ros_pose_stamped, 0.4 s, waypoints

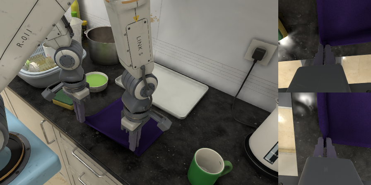R 573 -294 49, 0 0 -100, 100 0 0, 4. L 542 -87 49, 0 0 -100, 0 -100 0, 2. Camera 274 -501 561, 64 44 -64, 61 -79 7
right_pose: {position: {x: 0.5735, y: -0.2941, z: 0.0488}, orientation: {x: 0.708, y: 0.707, z: 0.002, w: 0.000}}
right_gripper: {position: 0.0044}
left_pose: {position: {x: 0.5422, y: -0.0867, z: 0.0492}, orientation: {x: 1.000, y: 0.000, z: 0.001, w: 0.001}}
left_gripper: {position: 0.0024}

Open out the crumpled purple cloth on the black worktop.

right_pose: {position: {x: 0.5493, y: -0.2936, z: 0.0246}, orientation: {x: 0.708, y: 0.707, z: 0.001, w: 0.001}}
right_gripper: {position: 0.0288}
left_pose: {position: {x: 0.5221, y: -0.0834, z: 0.0244}, orientation: {x: 1.000, y: 0.000, z: 0.001, w: 0.001}}
left_gripper: {position: 0.0257}
